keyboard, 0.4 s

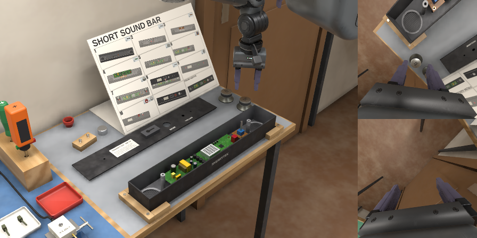R 408 598 1540, 0 100 0, -99 0 -10, 94. L 214 739 1213, 0 100 -1, -99 0 11, 49. Base. Camera 835, 0 58 81, 100 0 0

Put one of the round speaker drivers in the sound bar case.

L> d3 f23 w15 q4
